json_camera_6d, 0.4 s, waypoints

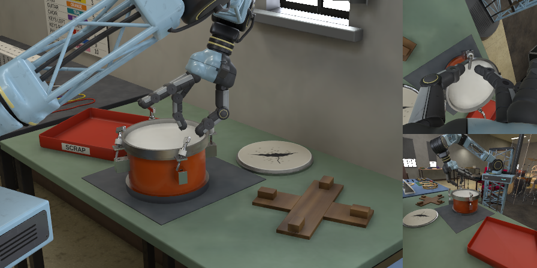R -21 -23 1552, -34 94 8, -92 -31 -25, 20, tips 0 -23 176, 30 125 157, 0 20 178, -30 122 160. Camera 1555, -3 -93 -37
{"arm": {"position": [-0.021, -0.023, 1.552], "rotation": [0.206, 0.160, -0.965, -0.919, -0.308, -0.248], "gripper": 0.020, "thumb": [0.000, -0.023, 0.176], "index": [0.030, 0.125, 0.157], "middle": [0.000, 0.020, 0.178], "ring": [-0.030, 0.122, 0.160]}}

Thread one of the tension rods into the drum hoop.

{"arm": {"position": [-0.031, 0.007, 1.553], "rotation": [0.207, 0.157, -0.966, -0.918, -0.311, -0.248], "gripper": 0.020, "thumb": [0.000, -0.023, 0.176], "index": [0.030, 0.125, 0.157], "middle": [0.000, 0.021, 0.178], "ring": [-0.030, 0.126, 0.156]}}
